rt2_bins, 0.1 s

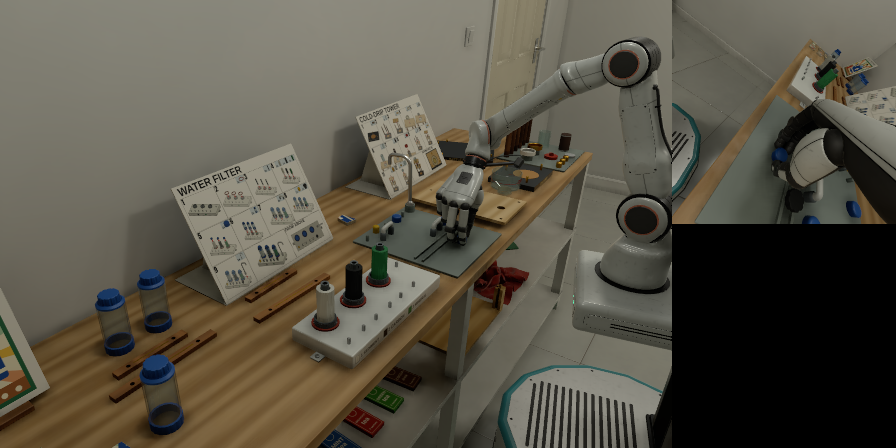R 495 -25 812, 0 0 -100, 24 97 0, 21, tips 21 45 176, 33 87 178, 8 88 178, -14 58 83, -30 58 75. Base. Camera 296 1364 1517, 35 -83 -44, -92 -39 0

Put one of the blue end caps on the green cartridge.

0 130 133 136 128 128 126 244 128 128 128 128 128 128 128 128 128 128 128 128 128 128 128 128 128 128
